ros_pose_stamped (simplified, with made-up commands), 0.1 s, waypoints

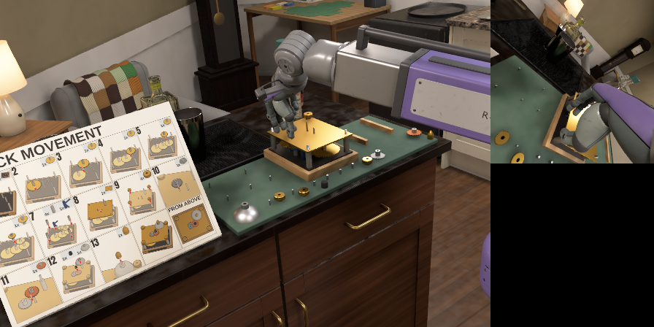R 602 375 149, 4 -16 -99, 97 23 0, 34, tips 15 23 122, 24 72 123, 6 72 123, -8 32 78, -18 32 70. Base. Camera -411 626 599, 88 -13 -45, -21 -97 -12
pose: {position: {x: 0.6016, y: 0.3753, z: 0.1493}, orientation: {x: 0.619, y: 0.781, z: -0.051, w: 0.065}}
gripper: {position: 0.0343}
thumb: {thumb_x: 0.0147, thumb_y: 0.0232, thumb_z: 0.1219}
index: {index_x: 0.0237, index_y: 0.0724, index_z: 0.1233}
middle: {middle_x: 0.0063, middle_y: 0.0725, middle_z: 0.1230}
ring: {ring_x: -0.0084, ring_y: 0.0318, ring_z: 0.0779}
little: {little_x: -0.0181, little_y: 0.0322, little_z: 0.0701}
base: {forward: 0.0000, left: 0.0000, turn_left: 0.000}

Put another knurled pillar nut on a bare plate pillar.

pose: {position: {x: 0.5735, y: 0.3913, z: 0.1157}, orientation: {x: 0.543, y: 0.835, z: -0.051, w: 0.074}}
gripper: {position: 0.0333}
thumb: {thumb_x: 0.0145, thumb_y: 0.0229, thumb_z: 0.1217}
index: {index_x: 0.0239, index_y: 0.0717, index_z: 0.1230}
middle: {middle_x: 0.0062, middle_y: 0.0720, middle_z: 0.1230}
ring: {ring_x: -0.0083, ring_y: 0.0314, ring_z: 0.0772}
little: {little_x: -0.0179, little_y: 0.0321, little_z: 0.0707}
base: {forward: 0.0004, left: -0.0007, turn_left: 0.000}
